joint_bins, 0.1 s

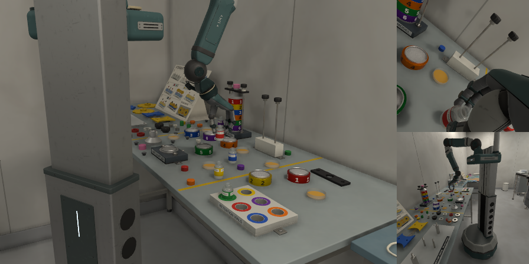R joints 39 73 130 -57 1, 326 -198 119, -4 4 -100, 77 -64 -6, 23, tips 15 28 124, 24 66 125, 6 66 125. Torso joints 980. Base. Camera -742 -731 444, 83 48 -27, 51 -86 1

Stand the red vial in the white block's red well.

142 129 130 126 127 22 128 128 128 128 128 128 128 128 128 128 128 128 128
